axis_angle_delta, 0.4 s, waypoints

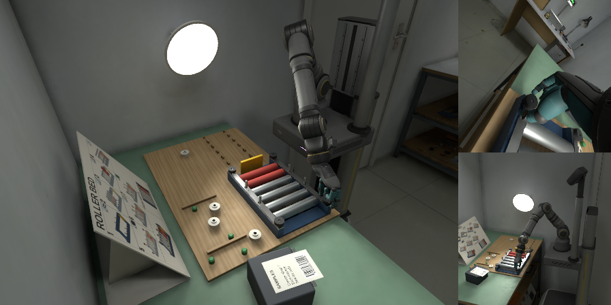R 324 382 62, 0 -2 -100, 17 98 -1, 26, tips 13 12 104, 13 65 106, 6 36 62. Base. Camera 852 795 647, -38 -74 -55, -88 48 -4

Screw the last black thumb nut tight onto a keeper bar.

position: 0.2 0.0 0.2; rotation: 0.01 0.01 1.00 44.2; gripper: 2.4; thumb: 0.0 0.2 0.0; index: 0.0 -0.1 0.0; middle: 0.0 0.0 0.0
base: 0.0 0.0 0.0
